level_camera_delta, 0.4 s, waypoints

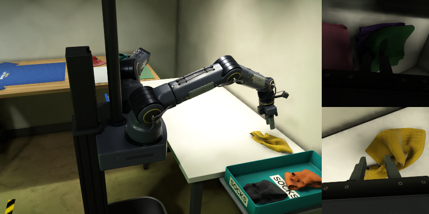R 546 688 1209, 30 96 1, 4 0 -100, 39. L -184 929 1661, 15 84 -53, 23 -55 -80, 15. Base. Camera 1568, 0 44 90, 100 -1 0

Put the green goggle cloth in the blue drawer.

R500500500500500500500 L496495516511500503513 B500500500
